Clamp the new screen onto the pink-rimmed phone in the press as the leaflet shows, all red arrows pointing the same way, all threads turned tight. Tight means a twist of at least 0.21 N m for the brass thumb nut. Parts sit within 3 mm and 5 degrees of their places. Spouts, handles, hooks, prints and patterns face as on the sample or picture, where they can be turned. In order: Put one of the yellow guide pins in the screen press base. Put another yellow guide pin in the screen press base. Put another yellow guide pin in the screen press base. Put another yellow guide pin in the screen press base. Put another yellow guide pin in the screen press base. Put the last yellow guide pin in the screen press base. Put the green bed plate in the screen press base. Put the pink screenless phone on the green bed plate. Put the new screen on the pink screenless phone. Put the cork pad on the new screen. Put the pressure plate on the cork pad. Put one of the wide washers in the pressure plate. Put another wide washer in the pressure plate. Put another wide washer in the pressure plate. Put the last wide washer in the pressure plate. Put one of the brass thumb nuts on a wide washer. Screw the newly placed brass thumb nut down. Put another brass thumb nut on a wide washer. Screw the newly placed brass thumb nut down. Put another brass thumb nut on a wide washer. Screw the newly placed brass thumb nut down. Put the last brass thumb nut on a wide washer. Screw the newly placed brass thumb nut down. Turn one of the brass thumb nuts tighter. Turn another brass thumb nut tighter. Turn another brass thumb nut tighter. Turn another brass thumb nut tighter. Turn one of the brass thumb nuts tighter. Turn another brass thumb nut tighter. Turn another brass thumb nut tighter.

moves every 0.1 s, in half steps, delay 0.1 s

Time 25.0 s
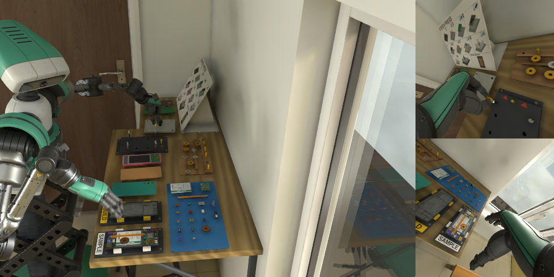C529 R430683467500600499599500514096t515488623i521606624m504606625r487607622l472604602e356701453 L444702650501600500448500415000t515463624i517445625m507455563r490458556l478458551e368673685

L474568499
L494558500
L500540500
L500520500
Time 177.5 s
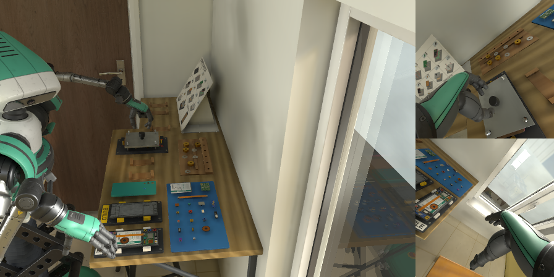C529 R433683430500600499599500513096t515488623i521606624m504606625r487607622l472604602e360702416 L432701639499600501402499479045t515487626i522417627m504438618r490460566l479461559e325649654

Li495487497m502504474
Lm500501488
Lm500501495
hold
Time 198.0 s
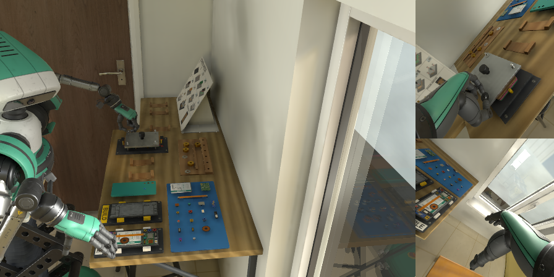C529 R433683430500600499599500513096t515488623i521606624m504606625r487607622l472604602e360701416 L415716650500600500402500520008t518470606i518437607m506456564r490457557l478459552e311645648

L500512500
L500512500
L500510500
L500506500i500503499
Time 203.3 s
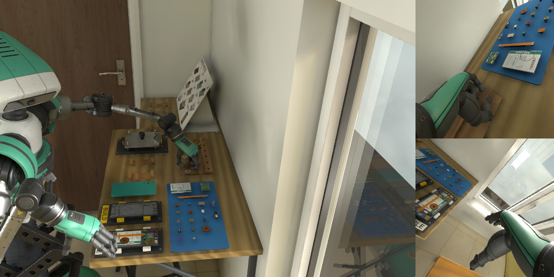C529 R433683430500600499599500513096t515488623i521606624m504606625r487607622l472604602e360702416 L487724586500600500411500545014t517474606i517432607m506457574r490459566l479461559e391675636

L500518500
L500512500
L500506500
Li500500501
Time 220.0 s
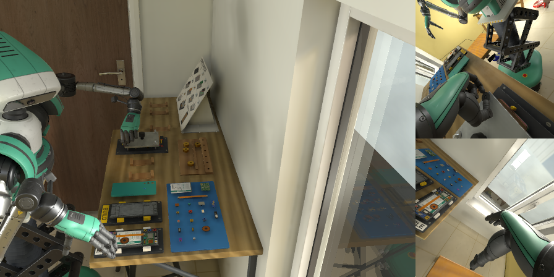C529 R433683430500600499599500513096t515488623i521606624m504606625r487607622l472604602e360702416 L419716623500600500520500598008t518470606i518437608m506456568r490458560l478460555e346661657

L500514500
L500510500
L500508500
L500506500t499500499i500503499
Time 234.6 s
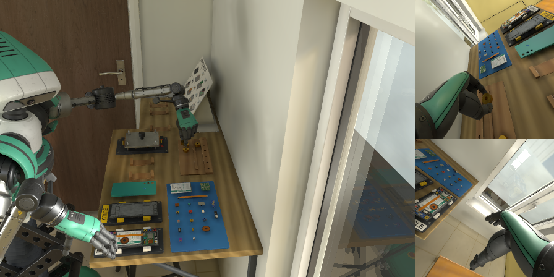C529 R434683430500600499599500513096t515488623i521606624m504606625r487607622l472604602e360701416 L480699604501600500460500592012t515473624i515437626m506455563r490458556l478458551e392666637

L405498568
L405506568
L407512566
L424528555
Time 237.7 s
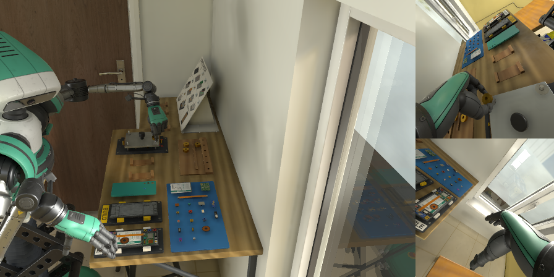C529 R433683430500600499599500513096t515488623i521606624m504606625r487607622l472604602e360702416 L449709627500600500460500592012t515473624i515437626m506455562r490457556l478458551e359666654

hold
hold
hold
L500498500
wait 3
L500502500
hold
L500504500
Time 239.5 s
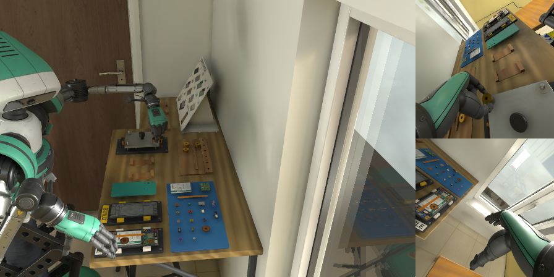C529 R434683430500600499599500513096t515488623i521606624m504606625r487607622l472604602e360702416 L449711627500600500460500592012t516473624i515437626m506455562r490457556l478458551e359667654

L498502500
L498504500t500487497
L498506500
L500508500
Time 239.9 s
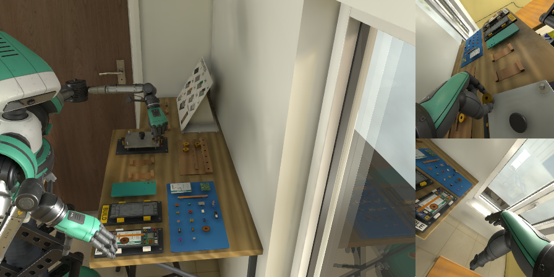C529 R434683430500600499599500513096t515488623i521606624m504606625r487607622l472604602e360702416 L449712627500600499460501592012t516473624i515437626m506455562r490457556l478458551e359667654

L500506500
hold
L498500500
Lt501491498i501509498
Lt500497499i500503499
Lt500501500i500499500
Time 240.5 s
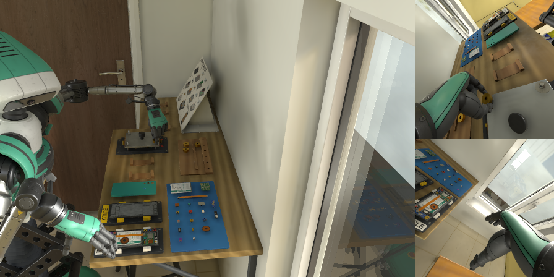C529 R434683430500600499599500513096t515488623i521606624m504606625r487607622l472604602e360702416 L449713627500600499460501592013t515473624i515436626m506455562r490457556l478458551e359667654

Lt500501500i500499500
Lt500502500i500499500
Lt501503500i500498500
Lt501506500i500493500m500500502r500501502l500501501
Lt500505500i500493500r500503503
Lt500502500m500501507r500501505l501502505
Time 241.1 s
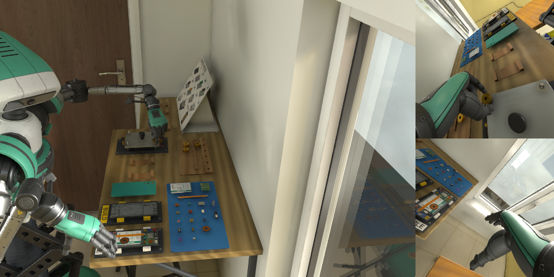C529 R433683430500600499599500513096t515488623i521606624m504606625r487607622l472604602e360702416 L449713627500600500460500592020t516478625i515431626m506455563r490458557l478459551e359667654

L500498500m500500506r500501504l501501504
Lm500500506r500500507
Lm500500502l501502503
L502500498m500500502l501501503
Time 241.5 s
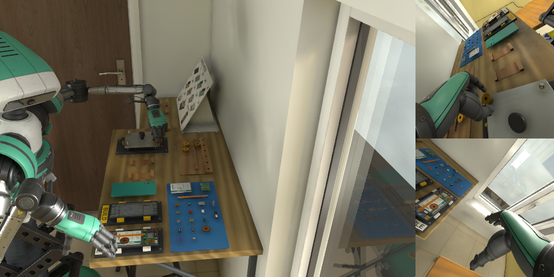C529 R433683430500600499599500513096t515488623i521606624m504606625r487607622l472604602e360702416 L449713627500600500460500592023t516479624i515427626m506456570r490460563l479460555e359667654

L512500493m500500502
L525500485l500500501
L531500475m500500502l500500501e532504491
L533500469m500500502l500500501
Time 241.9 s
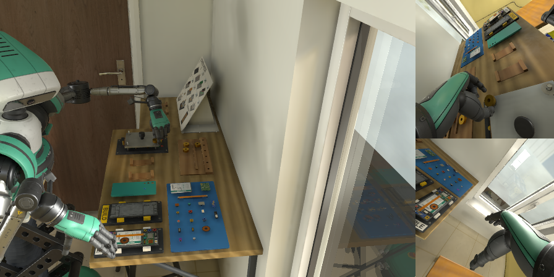C529 R433683430500600499599500513096t515488623i521606624m504606625r487607622l472604602e360702416 L452713625500600500460500592026t516483625i515427626m506456572r490460566l479462558e362668653

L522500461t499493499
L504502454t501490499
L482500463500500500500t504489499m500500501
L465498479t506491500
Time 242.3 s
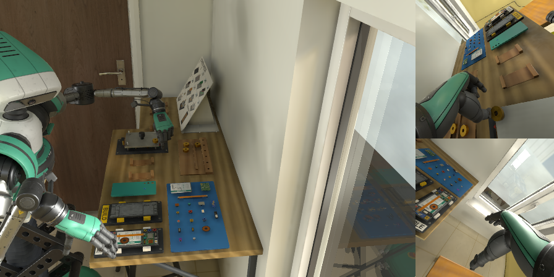C529 R434683430500600499599501513096t515488623i521606624m504606625r487607622l472604602e360702416 L456713618500600500461500592023t510480624i515427626m506456574r490460566l479461559e366669652

L458500504t506496500
L463500522t504501500
L478500537t501505501
L496500542t499507501
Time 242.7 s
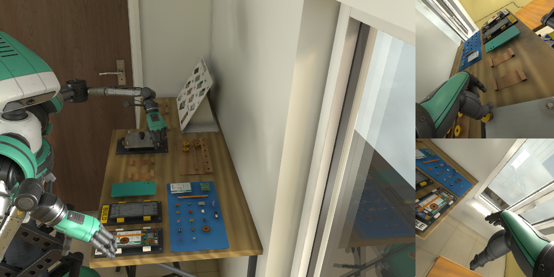C529 R433683430500600499599500513096t515488623i521606624m504606625r487607622l472604602e360702416 L448713619500600500460500592015t518471623i515427626m506456574r490460566l479461559e359667654

L519500535t496509501
L535500519t494509501
L542500498t491506500
L541500476t491500500
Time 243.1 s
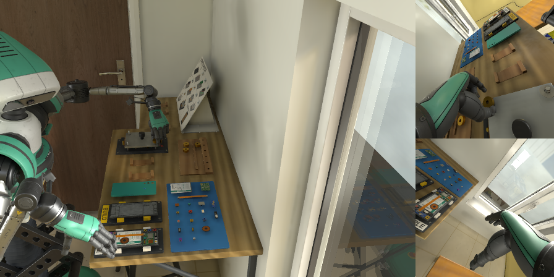C529 R433683430500600499599500513096t515488623i521606624m504606625r487607622l472604602e360702416 L451713625500600500460500592028t519485625i515427626m506456574r490460566l479461559e361667654

L526500461t493495499
L506498456t497491499
L481498465t502491500
L465500481t504493500
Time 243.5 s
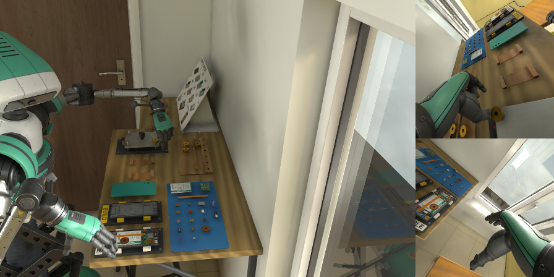C529 R434683430500600499599501513096t515488623i521606624m504606625r487607622l472604602e360702416 L455713618500600500461500592025t508482624i515427626m506456574r490460566l479461559e366669652

L460500504t506496500
L463502522t507500501
L478502539t506505501
L494502544t504509502
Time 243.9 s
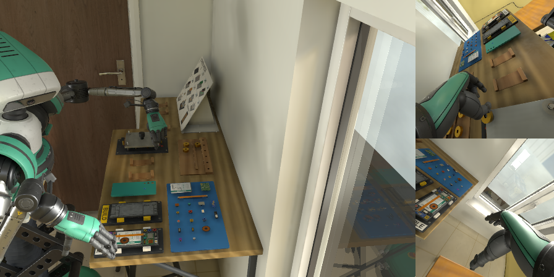C529 R433683430500600499599500513096t515488623i521606624m504606625r487607622l472604602e360702416 L448713618500600500461500592013t515469623i515427626m506456574r490460566l479461559e360667654

L516502539t500512502
L535502523t496512502e532506491
L544500500t492508501e538504490
L541500478t491502500e539508488
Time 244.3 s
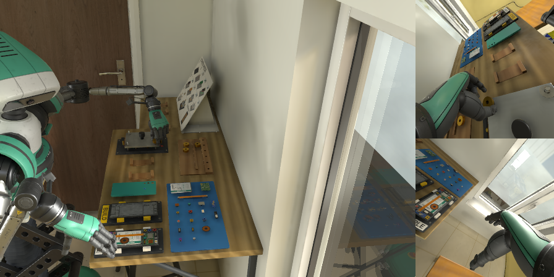C529 R433683430500600499599500513096t515488623i521606624m504606625r487607622l472604602e360702416 L451713625500600500460500592028t522484625i515427626m506456574r490460566l479461559e361667654

L526500461t492495499
L506498456t496490499
L482498463t500489499
L465498479t505490499
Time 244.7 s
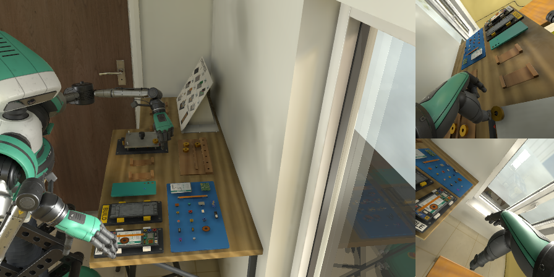C529 R434683430500600499599501513096t515488623i521606624m504606625r487607622l472604602e360702416 L455713618500600500461500592028t508484624i515427626m506456574r490460566l479461559e366669652

L458500502t507493500
L461500524t508498500
L476502539t507503501
L494502546t504507501
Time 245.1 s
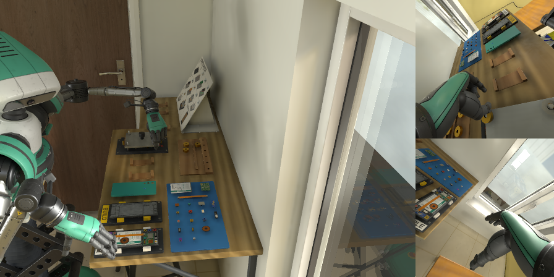C529 R433683430500600499599500513096t515488623i521606624m504606625r487607622l472604602e360702416 L448713619500600500461500592013t515469622i515427626m506456574r490460566l479461559e359667654

L506502544t500510502
L508500538t496511502
L507498524t494509501
Lt496503500
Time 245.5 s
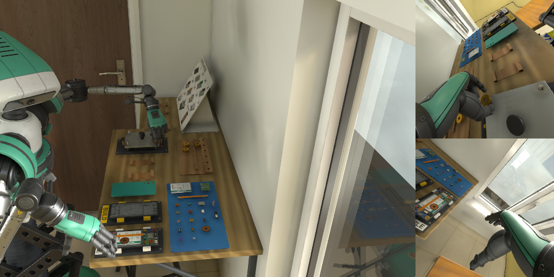C529 R433683430500600499599500513096t515488623i521606624m504606625r487607622l472604602e360702416 L448713627500600500460500592022t518479624i515427626m506456574r490460566l479461559e358666654

Lt498499500
hold
L500500500t500498500
hold
hold
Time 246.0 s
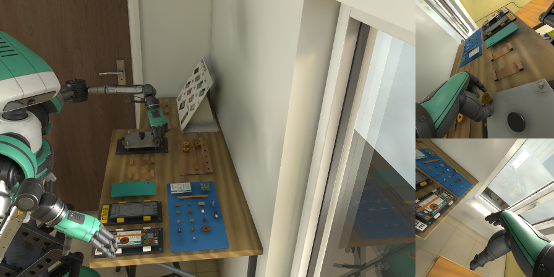C529 R433683430500600499599500513096t515488623i521606624m504606625r487607622l472604602e360702416 L449713627500600500460500592023t515479624i515427626m506456574r490460566l479461559e359666654

hold
L512500493
L527502483
L535502473
L533502467
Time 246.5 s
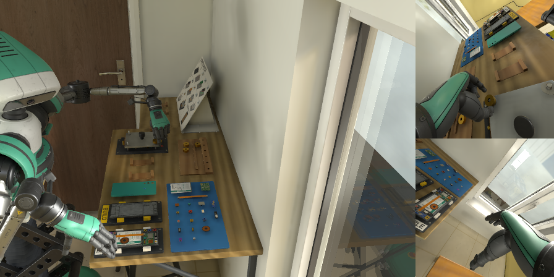C529 R433683430500600499599500513096t515488623i521606624m504606625r487607622l472604602e360702416 L452713625500600500460500592025t515482625i515427626m506456574r490460566l479461559e362668653

L520500461t501494500
L502500456t502492499
L482498463t504491499
L465498479t506493500
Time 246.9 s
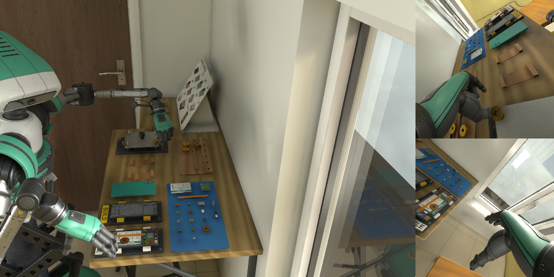C529 R434683430500600499599501513096t515488623i521606624m504606625r487607622l472604602e360702416 L456713618500600500461500592023t511480624i515427626m506456574r490460566l479461559e366670652

L458500504t506497500
L463500522t503500500
L478502537t502503501
L496500540t500505501
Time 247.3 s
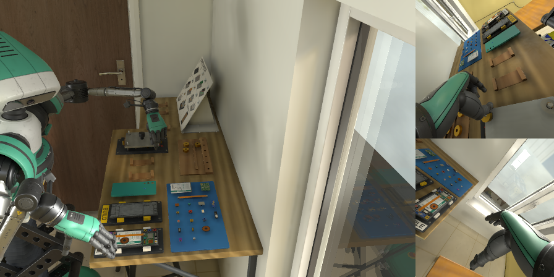C529 R433683430500600499599500513096t515488623i521606624m504606625r487607622l472604602e360702416 L448713619500600500460500592015t518472623i515427626m506456574r490460566l479461559e359667654

L519502535t497508501e516500497
L533502519t495508501e534506491
L542500500t491507501e538508490
L541500478t490501500
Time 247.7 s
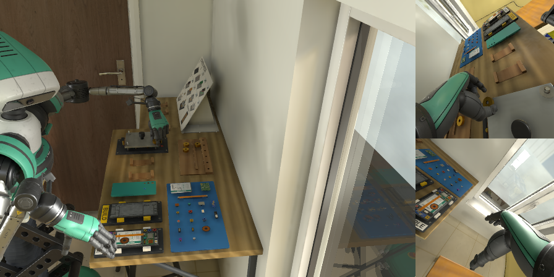C529 R433683430500600499599500513096t515488623i521606624m504606625r487607622l472604602e360702416 L451713625500600500460500592027t523484625i515427626m506456574r490460566l479461559e361667654

L528500461t490494499
L508500454t494489499
L484498463t500488499
L465498479t504490499
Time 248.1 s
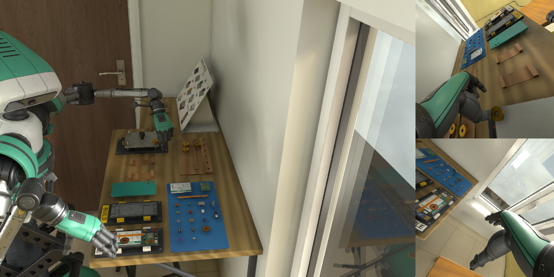C529 R434683430500600499599501513096t515488623i521606624m504606625r487607622l472604602e360702416 L456714618500600500461500592026t508482624i515427626m506456574r490460566l479461559e366669652

L460500504t505494500
L463502522t506499501
L476502539t505503501
L494502546t503508502
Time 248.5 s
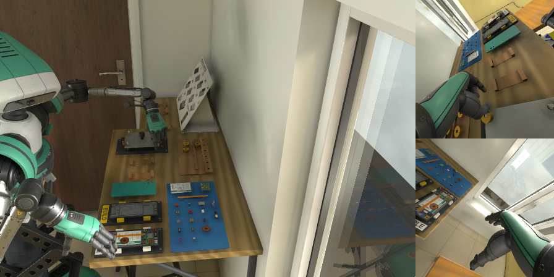C529 R433683430500600499599500513096t515488623i521606624m504606625r487607622l472604602e360702416 L448713619500600500461500592012t514468623i515427626m506456574r490460566l479461559e360667654

L516502539t500512502
L537502524t496513502
L546502500t492510501
L547500478t490503500
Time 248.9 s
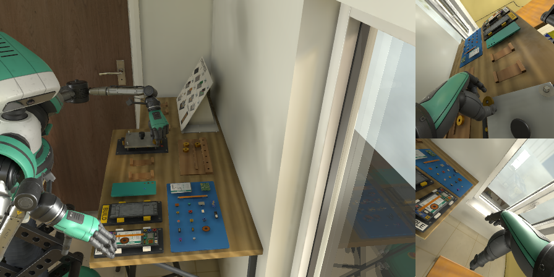C529 R433683430500600499599500513096t515488623i521606624m504606625r487607622l472604602e360702416 L451714625500600500460500592027t522483625i515427626m506456574r490460566l479461559e361667654

L535496467t491496499
L523492469t495492499
Lt499493499
L502498496t502496500
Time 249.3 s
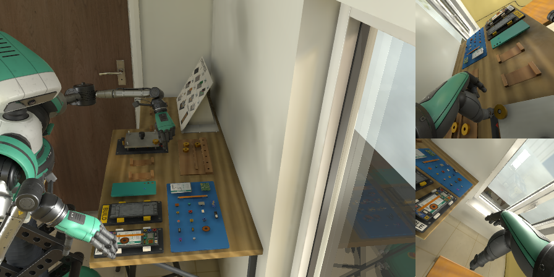C529 R434683430500600499599500513096t515488623i521606624m504606625r487607622l472604602e360702416 L458713619500600500461500592025t511482624i515427626m506456574r490460566l479461559e368670651

Lt504498500
Lt503499500
L500496498
L500480498
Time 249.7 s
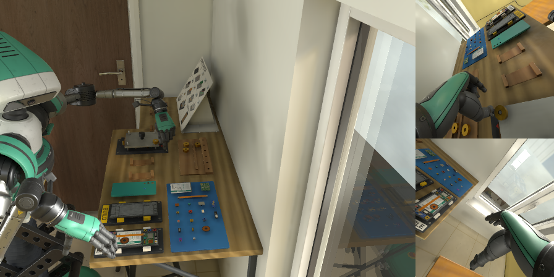C529 R434683430500600499599500513096t515488623i521606624m504606625r487607622l472604602e360702416 L458713619500600500460500592022t515479624i515427626m506456574r490460566l479461559e368670651

L502462502t500498500i500503499
L510444508500492500500t500497500i500506499
L523436517500486500500t500499500i500502500
L549446534500480500500t500498500i500503500e535482487
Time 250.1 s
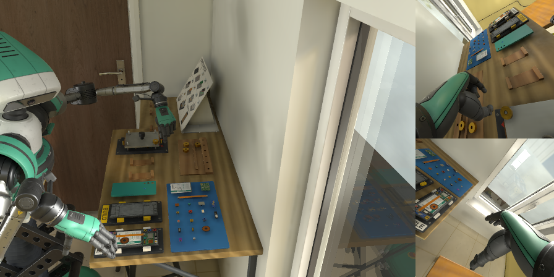C529 R433683430500600499599500513096t515488623i521606624m504606625r487607622l472604602e360702416 L459704620500600500457500590018t515477624i515430625m506456574r490460566l479461559e369668651

L570468551500476500500t500501500i500499500e553484478
L584490560500472500500t501500500
L586510562500472500500t500501500
L574536553500474500500
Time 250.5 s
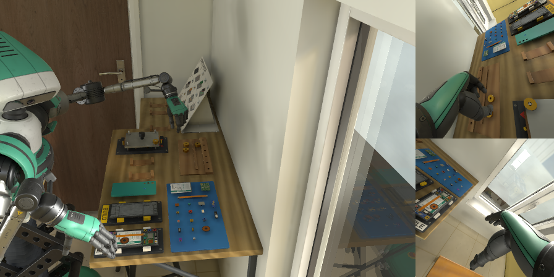C529 R433683430500600499599500513096t515488623i521606624m504606625r487607622l472604602e360702416 L474699631499600499442500581019t515477624i515430625m506456574r490460566l479461559e379665647

L558560542502476498500
L533572525502484498500
L511572512
L502556502
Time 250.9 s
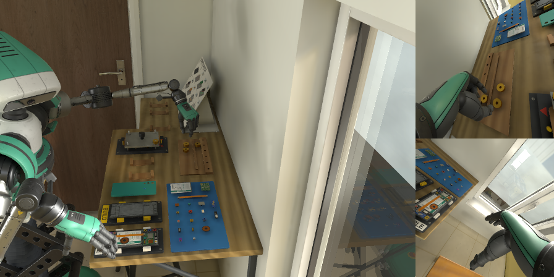C529 R434683430500600499599500513096t515488623i521606624m504606625r487607622l472604602e360702416 L484710638499600499431500573019t515477624i515430625m506456574r490460566l479461559e389667640

L500538500
L500518500
hold
hold
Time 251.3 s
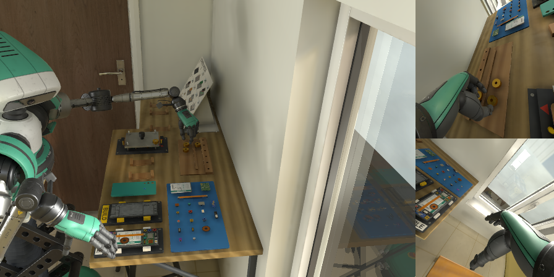C529 R434683430500600499599500513096t515488623i521606624m504606625r487607622l472604602e360702416 L484717638500600500431500573019t515477624i515430625m506456574r490460566l479461559e389671639

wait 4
L496506500
L494514500
L494520500
L496522500
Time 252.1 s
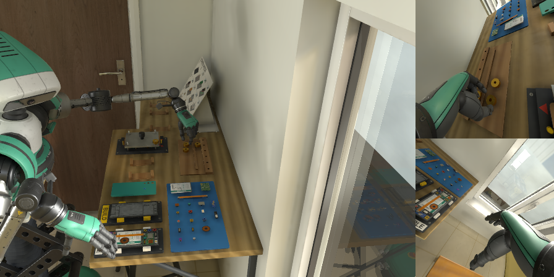C529 R433683430500600499599500513096t515488623i521606624m504606625r487607622l472604602e360702416 L483719638500600500431500573019t515477624i515430625m506456574r490460566l479461559e388672640

L498518500
L500512500
hold
L500502500
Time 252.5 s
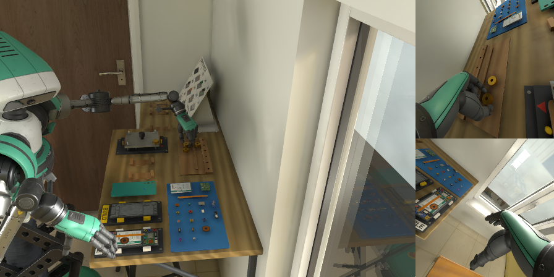C529 R434683430500600499599500513096t515488623i521606624m504606625r487607622l472604602e360702416 L483723638500600500431500573019t515477624i515430625m506456574r490460566l479461559e387673640

Lt500497500i500502500
Lt500495500i500504500
hold
Lt500496500i500504500
Lt500496500i500504500
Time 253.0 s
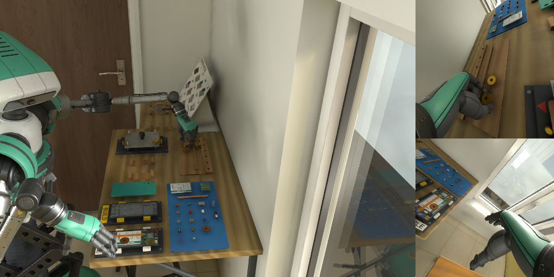C529 R433683430500600499599500513096t515488623i521606624m504606625r487607622l472604602e360702416 L483723638500600500431500573014t515473624i515433625m506456574r490460566l479461559e387673639

Lt500501500i500502500
Lt500497499i500504499m500500499
Lt501492498i501508498m500500497r500500498l500499498
Lt501488497i501510497r500500497l501500497
Lm500500497l501500497
